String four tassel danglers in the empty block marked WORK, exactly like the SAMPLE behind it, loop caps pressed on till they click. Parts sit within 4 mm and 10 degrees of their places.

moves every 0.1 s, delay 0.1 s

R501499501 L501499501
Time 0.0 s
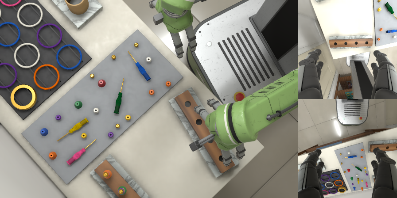C582 R512785336500600500547500412126t518426647i518574647m482574647r482426647e559750391 L541785269500600500453500588126t518574647i518426647m482426647r482574647e603748306

R492501503500496500500t500506500i500494500m500494500r500506500 L506504504
R478503508500491500500t500512500i500489500m500489500r500511500 L515512510499500500500
R463504512500486500500t500511500i500489500m500489500r500511500 L526522517
R453504515500481500500t500509499i500489499m500489499r500510499 L535530524499500499500
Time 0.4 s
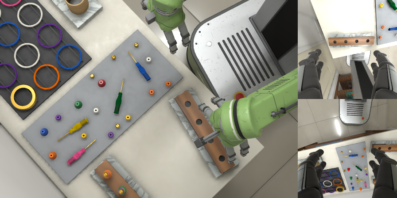C582 R503786339501600500558500418111t518437647i518564647m482564647r482436647e556750389 L547790273500600499453501588126t518574647i518426647m482426647r482574647e610752310

R454504514499481501500t500506500i500489500m500489500r500511500 L540535527
R461504512499485501500t500505500i500489500m500489500r500511500 L541537528499500499500
R472503509500489501500t500506500i500488500m500488500r500512500 L540539527498500498500
R483501506500492501500t500507500i500489500m500489500r500511500 L539541524498500498500
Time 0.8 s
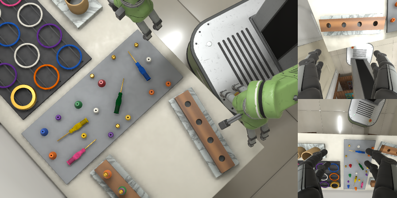C582 R486788344501600500575499434091t518444647i518551647m482551647r482449647e547749385 L563806284502600497453504588126t518574647i518426647m482426647r482574647e630761320

R491500504500496501500t500508500i500489500m500489500r500511500 L537544522499500499500
R495499502500498501500t500508500i500488500m500488500r500512500 L536546519498500499500
R498499501t500508500i500488500m500488500r500512500 L533548516498500498500
Rt500509500i500488500m500488500r500512500 L530551514498500498500
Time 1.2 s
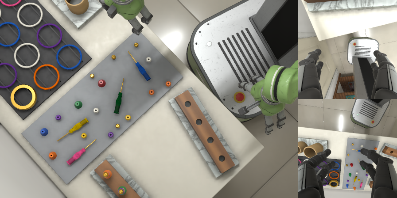C582 R483788345501600500578500437068t518454647i518537647m482537647r482462647e545748385 L579826293504600494453507588126t518574647i518426647m482426647r482574647e647763325

R500500500t500509500i500488500m500488500r500512500 L527554511498500499500
Rt500510500i500488500m500488500r500512500 L524555508498500499500
Rt500512500i500489500m500489500r500511500 L521556504498500499500
Rt500512500i500494500m500494500r500506500 L518557502497500499500
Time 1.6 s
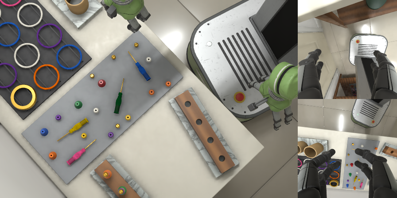C582 R483788345500600500578500437042t518466647i518524647m482524647r482476647e545748385 L589851296507599491453511588126t518574647i518426647m482426647r482574647e654764325

Rt500512500i500496500m500496500r500504500 L517558500497500499500
Rt500502499i500496499m500496499r500504499 L515558499497501499500
Rt500504498i500491497m500491497r500509497 L514558498497501499500
Rt500505500i500500499m500500499r500501500 L514558498497500499500
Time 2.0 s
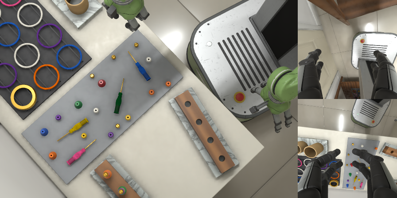C582 R483788345500600500578500437027t518474646i518518646m482518646r482482646e545748385 L596877296509599487454516587126t518574647i518426647m482426647r482574647e650770323

Rt500504500i500498499m500498499r500503499 L515557498
Rt500505500i500496499m500496499r500505499 L514556499498500499500
Rt500501500i500503501m500503501r500497500 L512548499497500499500
Rr500495501 L509535499
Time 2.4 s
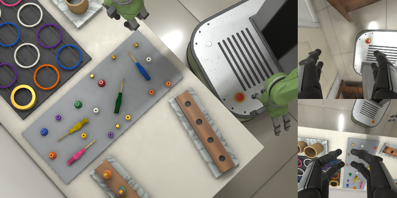C582 R483788345500600500578500437018t518480646i518515645m482515645r482486645e545748385 L602900295511598483454520586126t518574647i518426647m482426647r482574647e638777319

L506520500
Rr500497501 L502507500
hold
hold
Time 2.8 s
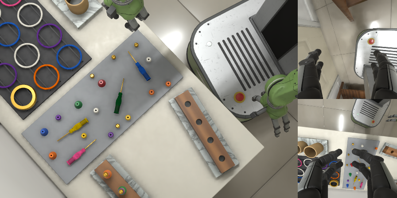C582 R483789345500600500578500437024t518480646i518520646m482520646r482480646e545748385 L603906294511598483454520586126t518574647i518426647m482426647r482574647e634779319

hold
L500500500
B500499501
B502496509
B506491523
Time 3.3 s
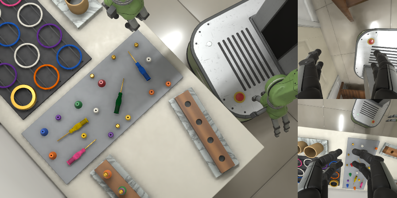C582 R483788345500600500578500437024t518480646i518520646m482520646r482480646e544748385 L603906295511598483454520586126t518574647i518426647m482426647r482574647e634779319

B510485539
B513480552
B516476562
B518474568
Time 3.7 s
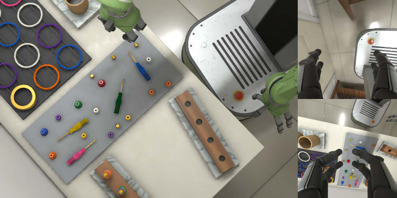C582 R479788333500600500585500448024t518480646i518520646m482520646r482480646e533748380 L605906299513598485443520580126t518574647i518426647m482426647r482574647e632779328

B519473571
R500500500 B518474569
B516476564
B514479555
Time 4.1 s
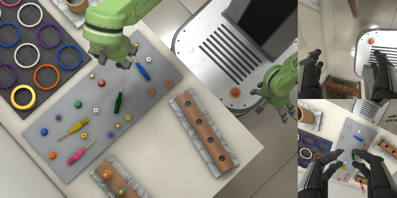C582 R475789313500600500594500467024t518480646i518520646m482520646r482480646e519748370 L605906306516598487428521566126t518574647i518426647m482426647r482574647e626779340

B511484543
B507489529
B503495514
hold
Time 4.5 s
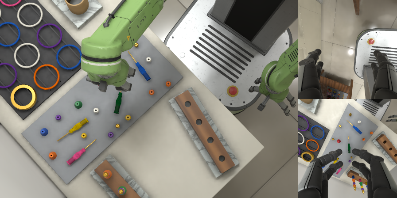C582 R475789302501600500598500478024t518480646i518520646m482520646r482480646e513748365 L605906310518598490420521557126t518574647i518426647m482426647r482574647e623779345

hold
hold
hold
hold
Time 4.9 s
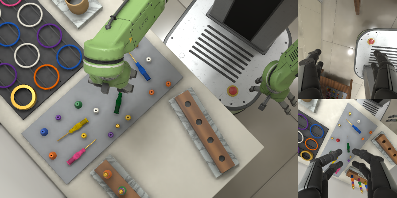C582 R476788302500600500598500478024t518480646i518520646m482520646r482480646e513748365 L606906310517598490420520557126t518574647i518426647m482426647r482574647e623779345

hold
R500503501 L500503500
R501508501e500509500 L501509501e500509500
R501515501e500517500 L501516501e502517501
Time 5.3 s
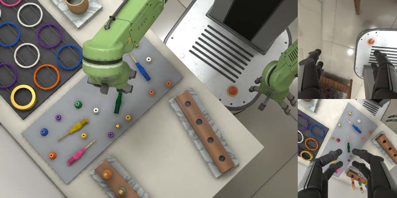C582 R475790302500600500598500478024t518480646i518520646m482520646r482480646e513750365 L605907309517598489420520557126t518574647i518426647m482426647r482574647e622780345

R501522500e500522500 L501522501e500522500
R500525500e500523500 L500525500e497522497
R500524501e500523500 L500525500e497522497
R500521501e500522500 L500521501e500521500
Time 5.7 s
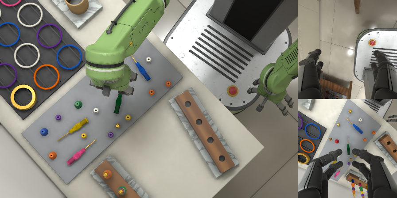C582 R476800302500600500598500478024t518480646i518520646m482520646r482480646e513760365 L606917310518598490420520557126t518574647i518426647m482426647r482574647e621790344

R500521501e500521500 L500520501e500521500
R500520501e500521500 L500520500e500521500
R501520501e500521500 L500520500e500521500
R501519500e500520500 L500520500e501520501
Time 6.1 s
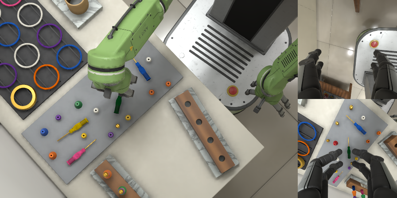C582 R475809302500600500598500478024t518480646i518520646m482520646r482480646e513769365 L606926309518598490420520557126t518574647i518426647m482426647r482574647e621799344

R500520500e500520500 L500520501e501521501
R500518501e500520500 L500519501e502520502
R500514501e500517499 L500514500e505519505
R500507501 L500507500e504511504
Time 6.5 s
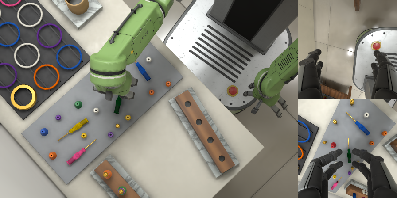C582 R475817302500600500598500478024t518480646i518520646m482520646r482480646e513778365 L605935310518598490420520557126t518574647i518426647m482426647r482574647e623808345

hold
hold
hold
hold
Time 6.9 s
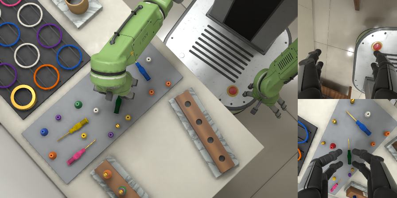C582 R475818302500600500598500478024t518480646i518520646m482520646r482480646e513778365 L606935310518598490420520557126t518574647i518426647m482426647r482574647e623809345

R502501498500499500500
R504503496
R504506497500499500500
R503507498
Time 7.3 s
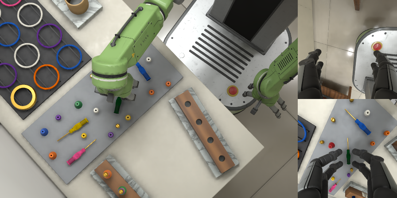C582 R476820301500600500598500479024t518480646i518520646m482520646r482480646e513779364 L605936310518598490420520557126t518574647i518426647m482426647r482574647e623809345

R502506499500499500500
R501504499
hold
hold
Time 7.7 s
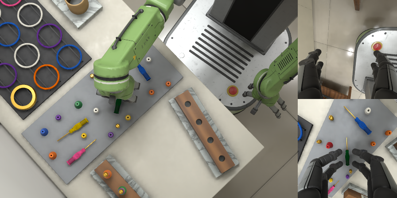C582 R477822300500600500598500480024t518480646i518520646m482520646r482480646e513780364 L605936310518598490420520557126t518574647i518426647m482426647r482574647e623809345

hold
hold
R500500501
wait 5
R501499501
hold
hold
hold
R500510500
R500519500
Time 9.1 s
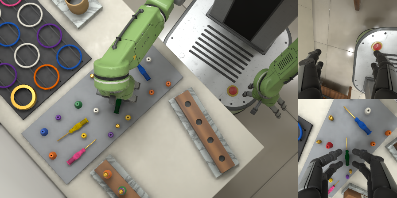C582 R477822300500600500598500480024t518480646i518520646m482520646r482480646e514781364 L605936310518598490420520557126t518574647i518426647m482426647r482574647e623809345

R500522500
R500521500
R501516501
R501509501
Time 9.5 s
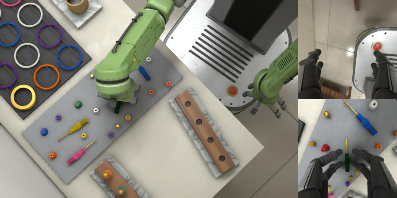C582 R477831300501600501598500480024t518480646i518520646m482520646r482480646e514786365 L605936310518598490420520557126t518574647i518426647m482426647r482574647e623809345

R500504501
hold
hold
hold
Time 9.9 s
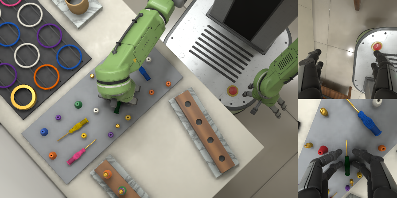C582 R477833300500600500598500480024t518480646i518520646m482520646r482481646e514787365 L605936310518598490420520557126t518574647i518426647m482426647r482574647e623809345

hold
Rt500502501i500498501m500498501r500502501
Rt500504500i500496500m500496500r500504500
Rt500504500
Rt500505500i500495500m500495500r500505500
Rt500504500i500495500m500495500r500505500
R501500500t500501500i500499500m500499500r500501500
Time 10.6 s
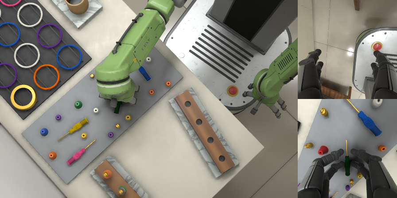C582 R477833300500600500598500480013t518486647i518515647m482515647r482485647e514787365 L605936310518598490420520557126t518574647i518426647m482426647r482574647e623809345

Rt500504499i500494498m500494498r500506498
Rt500504498i500493497m500493497r500507497
Ri500494498r500507498
Rt500502499m500494498
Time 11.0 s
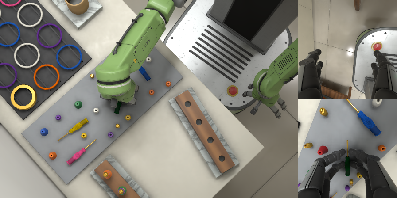C582 R477833300500600500598500480003t518490645i518508644m482513646r482487646e514787365 L605936310518598490420520557126t518574647i518426647m482426647r482574647e623809345

hold
hold
R500499500
R501493500499499501500
R505486498497495502500i500501500m500496498r500505498
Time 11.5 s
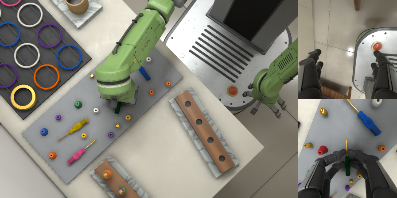C582 R477833300500600500598500480002t518491645i518508644m482513646r482487646e514787365 L605936310518598490420520557126t518574647i518426647m482426647r482574647e623809345

R518482492492483506500t500499501m500496499r500504499
R531480484487470512500
R539480480485463518500m500496499
R543482478485460523500
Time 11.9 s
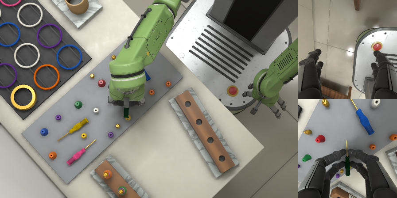C582 R486825294489598484599513511003t518490646i518509644m482513646r482487646e521789373 L605936310518598490420520557126t518574647i518426647m482426647r482574647e623809345

R544484477487460527500
R544485476490461531500
R543486476493464534500t500501499i500499500m500495498r500505498
R543487476495467537500i500498500m500494498r500506498
